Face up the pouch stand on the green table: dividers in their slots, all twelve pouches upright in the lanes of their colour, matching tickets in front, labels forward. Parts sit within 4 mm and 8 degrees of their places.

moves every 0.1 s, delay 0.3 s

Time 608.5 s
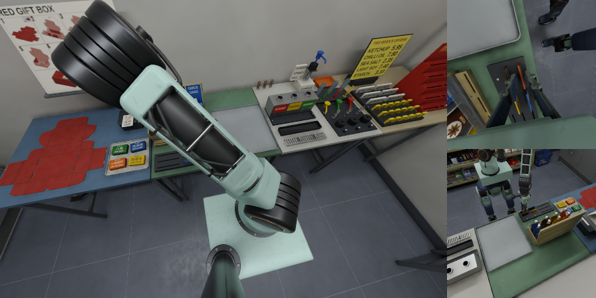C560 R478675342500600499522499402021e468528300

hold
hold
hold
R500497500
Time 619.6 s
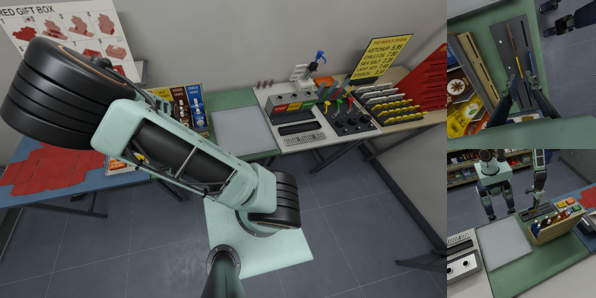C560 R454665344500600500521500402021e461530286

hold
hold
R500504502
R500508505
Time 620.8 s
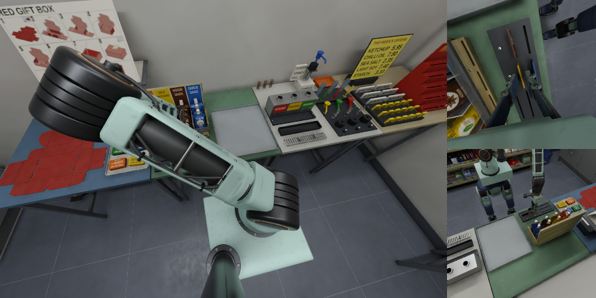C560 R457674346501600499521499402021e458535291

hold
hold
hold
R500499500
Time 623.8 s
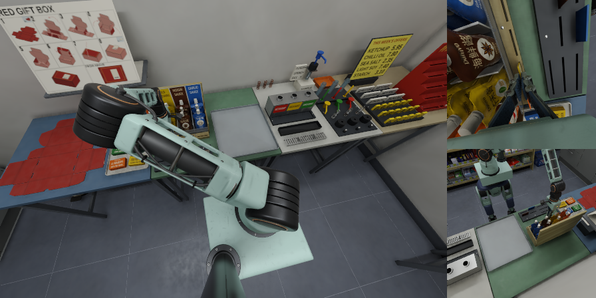C560 R432671371500600504521504402002e451551298

R500505500
R500505500
hold
hold
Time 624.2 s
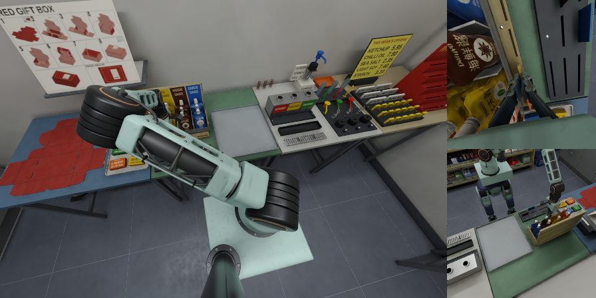C560 R433674371500600504521504402002e451553299

hold
R500500500500500500510
R500500500500500500507
hold
hold
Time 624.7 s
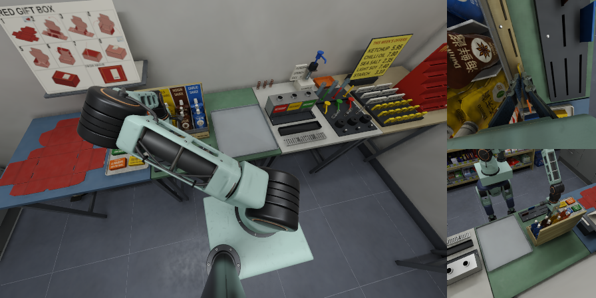C560 R433675371500600504521504402002e451554299

hold
R500496499
R500489499
R508484495e507482497
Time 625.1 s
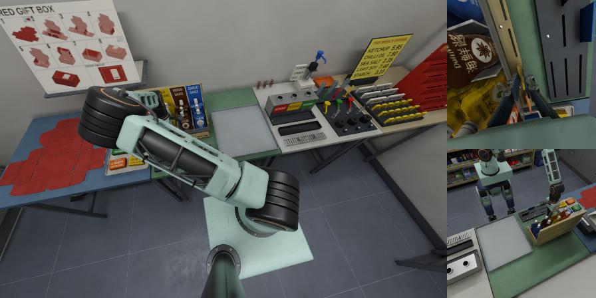C560 R433675371500600504521504402013e451554299

R520483490499500500504e510475494
R535487482
R546493475498500500500
R552496472
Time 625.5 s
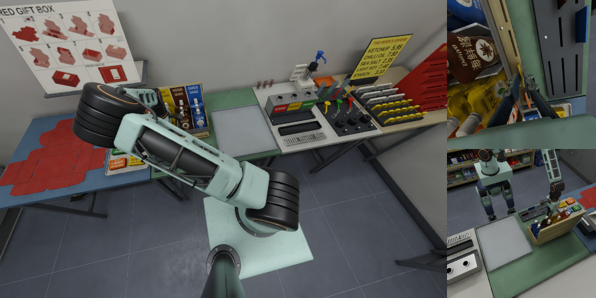C560 R434671370500600504521504402013e452550298

R553497471498500499504
R552498471
R550498473498500499500
R539498479498500499500
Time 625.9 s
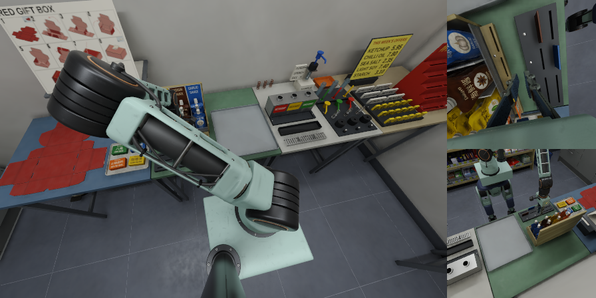C560 R452666360499600502521502402017e459536295

R526499487
R513500493
R506500497499500499500
R503500499
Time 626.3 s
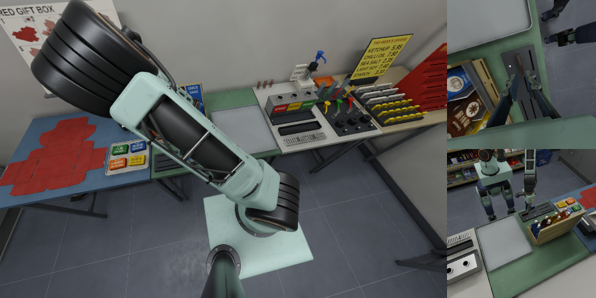C560 R473665348499600500521500402021e467526295

hold
R500500500
hold
hold
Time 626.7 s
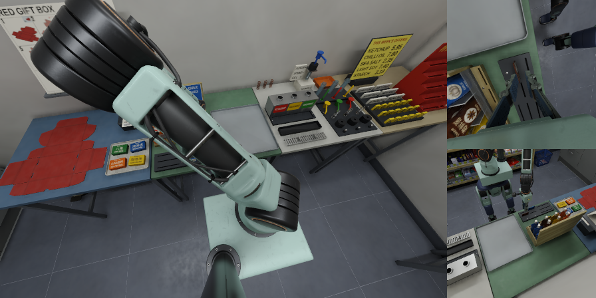C560 R477665346500600499521499402021e469524295

R500502502
R499506504
R498511507
R498516508
R499517507
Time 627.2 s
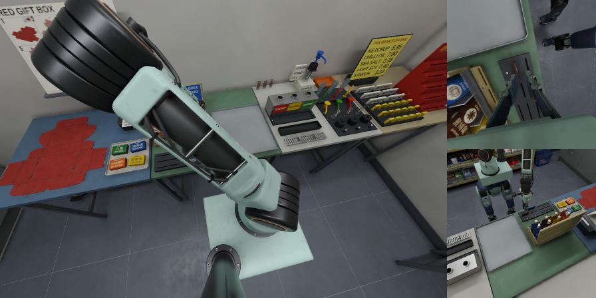C560 R477665347500600499521499402021e469525295

R500515504
R499510502
R500506501500500500479
hold
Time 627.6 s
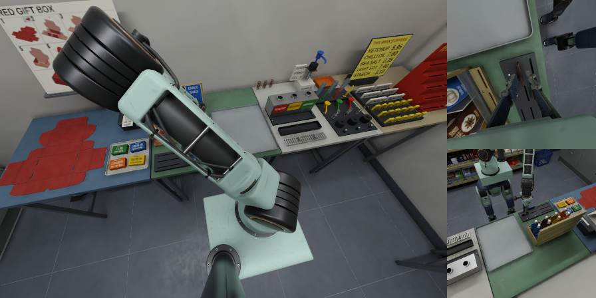C560 R476672350500600499521499402021e466530300

R500501500
hold
hold
hold
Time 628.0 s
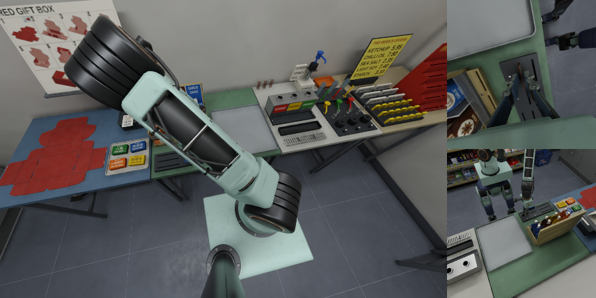C560 R476675350500600499521499402009e466532303

hold
R500498500
R500495500
R497489503
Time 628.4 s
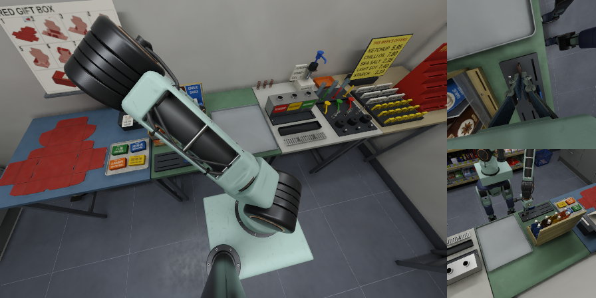C560 R476675350500600499521499402002e465532303

R493484507
R481483518502500500500
R470486529
R463492536502500500500
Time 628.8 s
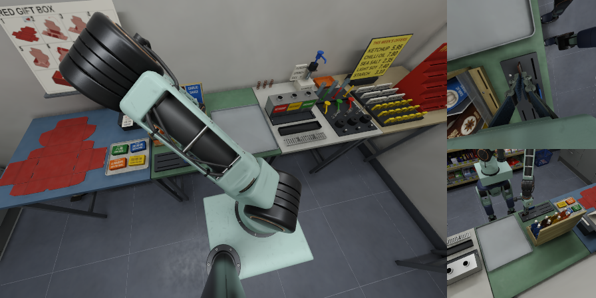C560 R476672351501600498521498402003e466531301

R460497539503500501500
R464501535
R474504528502500501500
R484506519502500501500
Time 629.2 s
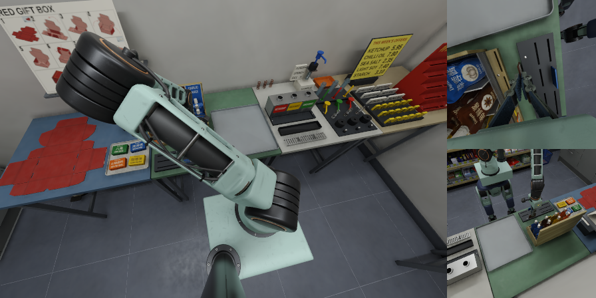C560 R462667364501600501521501402002e462535299

R494505508
R499503502
hold
hold
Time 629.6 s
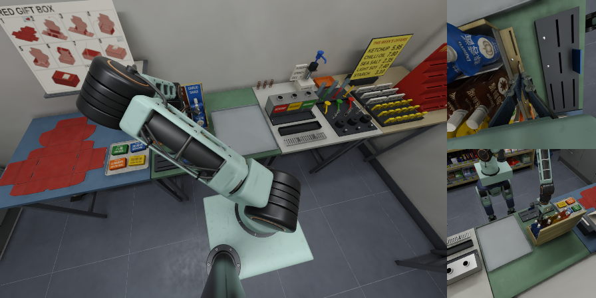C560 R452668375500600503521503402002e458544303

hold
R501501500
R501503500
R501505499
R501505500
R500505500
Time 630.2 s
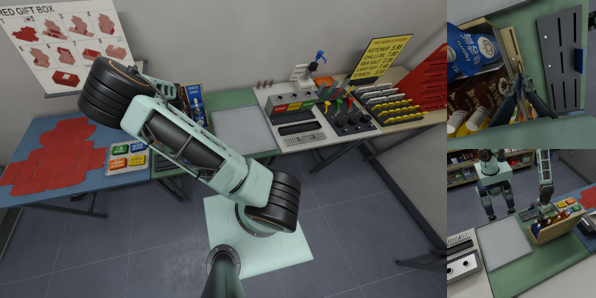C560 R452669375500600504521504402002e457544304

R500505500
R500505500
R500505500
R500505500
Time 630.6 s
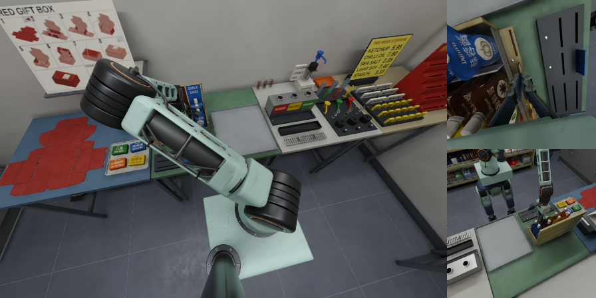C560 R452671375500600504521503402002e457546304

R500505500
R500505500
hold
hold
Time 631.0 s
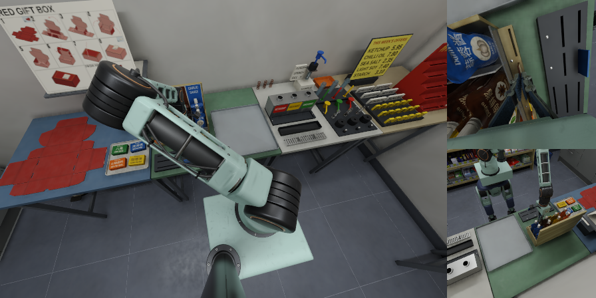C560 R452673375500600504521504402002e457547305

hold
R500501500500500500510
R500501500500500500507
hold
hold
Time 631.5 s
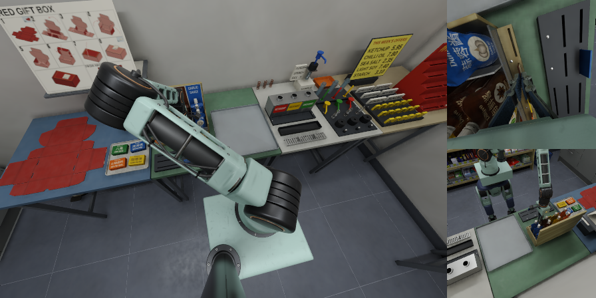C560 R452675375500600504521504402002e457547306

R500499500
R500494500
R500488499
R502484488
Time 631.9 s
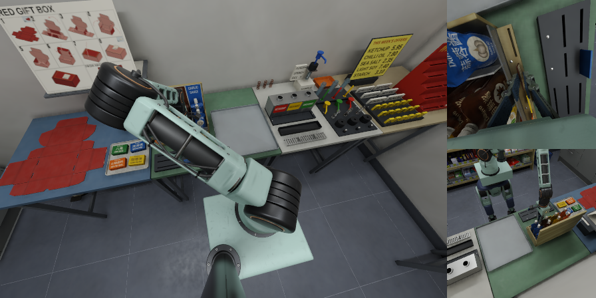C560 R452675375500600504521504402013e457548306

R505483472499500500505e506475481
R508486455
R510492443498500499500
R510496439497500499500
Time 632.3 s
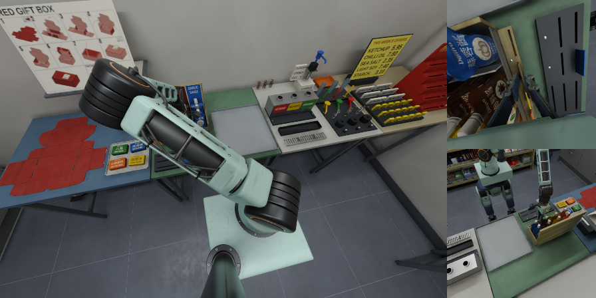C560 R453670373499600504521504402013e457544303

R510497440497500499504
R509498450
R506498468498500499500
R502499483
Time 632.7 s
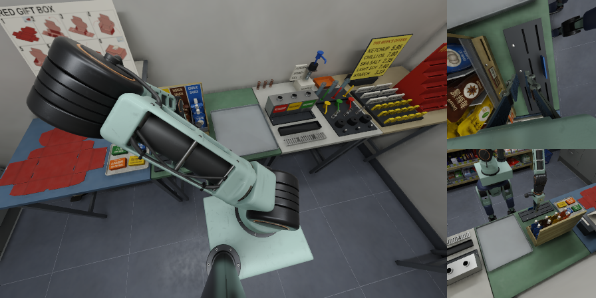C560 R457666350500600502521502402018e461531290

R501500494
R501501498
hold
hold
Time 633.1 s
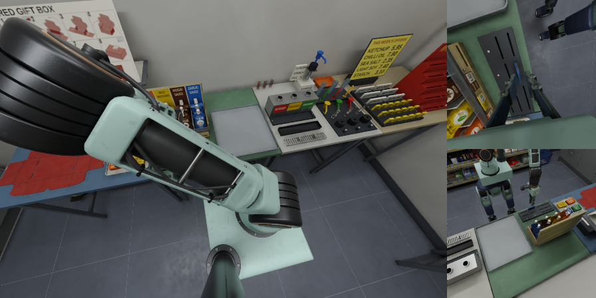C560 R459665334500600500521499402022e464525281

R499503502
R499507505
R499513508
R498517508
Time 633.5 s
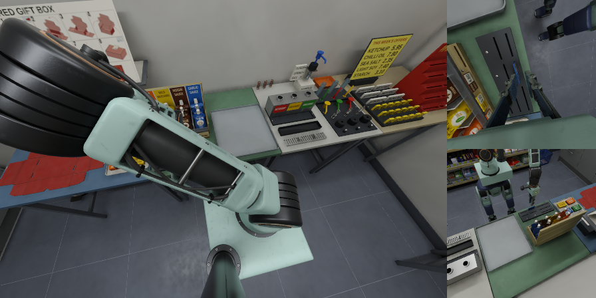C560 R460665334501600499521499402022e464525281

R498517506
R499515503
R500509501
R500504501500500500478
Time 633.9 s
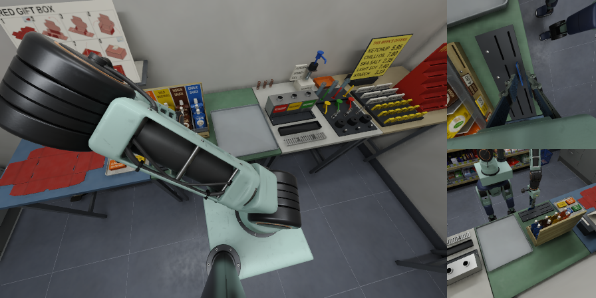C560 R459670336501600499521499402022e461530285

hold
hold
hold
hold
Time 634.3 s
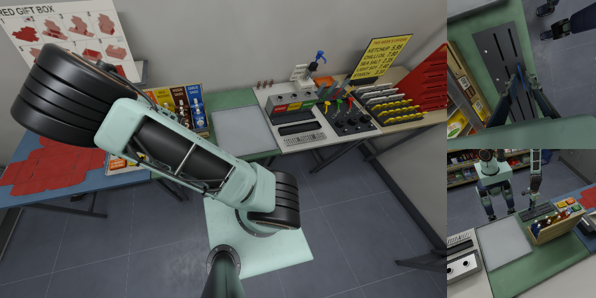C560 R459675337501600499521499402019e459533288

hold
hold
R500498500
R500494500
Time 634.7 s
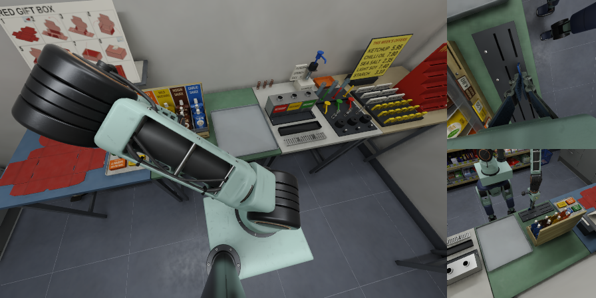C560 R459675337501600499521499402002e459533288

R501489504
R504484510
R509484526501500500500
R513487539502500501500
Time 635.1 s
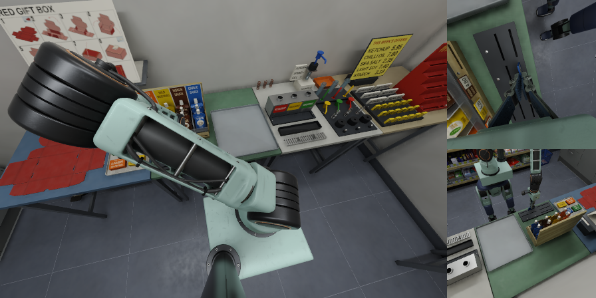C560 R459673338501600499521499402002e460532287

R516493548
R518497552502500500500
R519498555503500500500
R517500552503500501500
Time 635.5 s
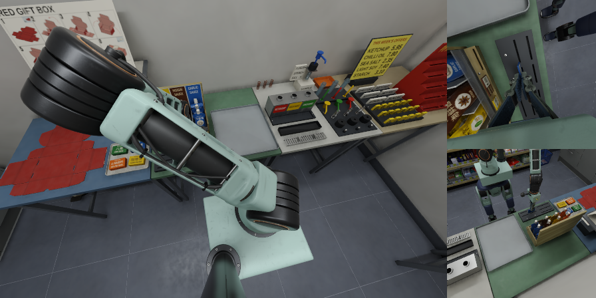C560 R463667350500600500521500402002e462530291

R513502542
R508505530
R503506515502500500500
R500505505
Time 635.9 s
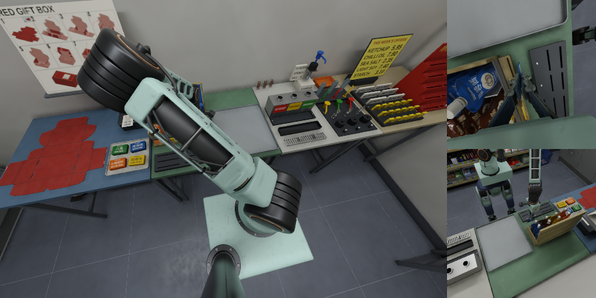C560 R471667373499600502521502402002e464536305

hold
hold
R500500500
hold
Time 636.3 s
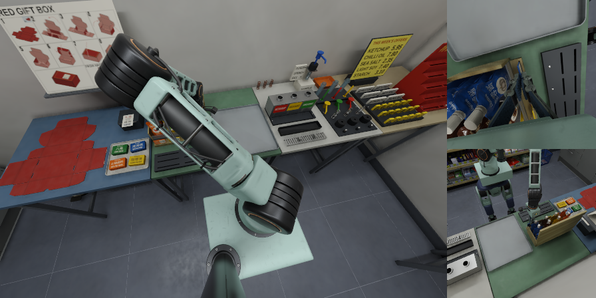C560 R472669379499600504521504402002e464540311

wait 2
R500502500
R500504500499500500500
R501505500
R501505500
R500505500
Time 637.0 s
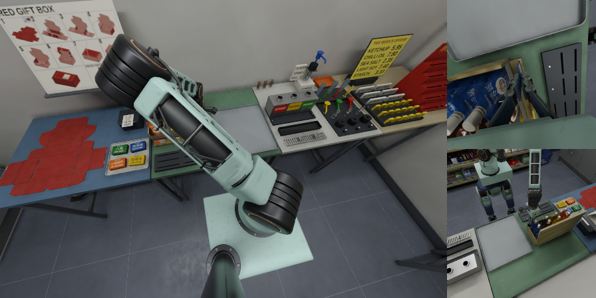C560 R472670379499600504521504402002e464540311

R500505500
R500505500
R500505500
R500505500e502501503
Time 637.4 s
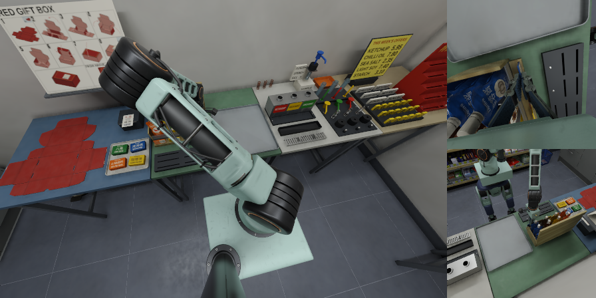C560 R472672379499600503521503402002e464542313

R500504500e502500503
R500502500
hold
hold
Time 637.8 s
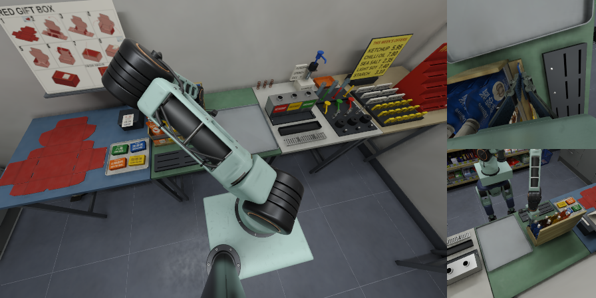C560 R472674379499600503521503402002e464543314

hold
R500500500500500500510
R500500500500500500507
hold
hold
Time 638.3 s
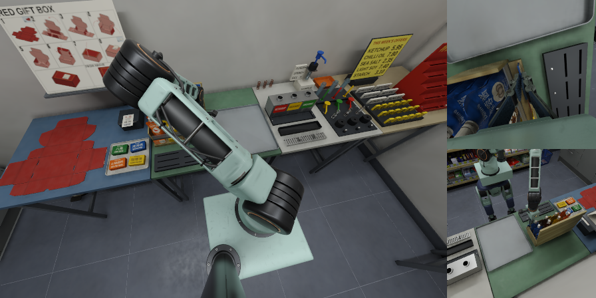C560 R472675379499600503521503402002e464543314

R500496500
R500488499
R504479494
R510471485
